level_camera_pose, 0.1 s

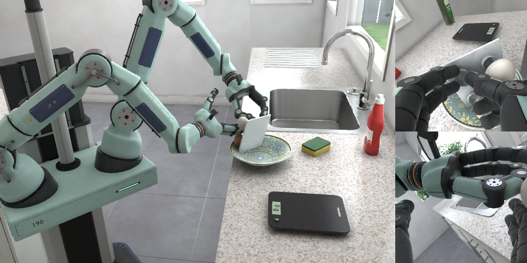R 96 603 1360, 65 -3 76, 61 62 -50, 152, tips 0 -92 177, 15 90 178, -15 90 178. L 193 606 1293, 42 49 -76, -91 22 -36, 7, tips 0 17 175, 15 -11 174, -15 -13 176. Camera 749, -2 45 89, 100 4 0
R524651590565497576561562450152t500500500i500500500m500500500 L548652573542549424409522464007t500500500i500500500m500500500

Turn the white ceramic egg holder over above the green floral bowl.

R524651590565497576561561450152 L548651573542548423409522464000t500479489i500511495m500517492
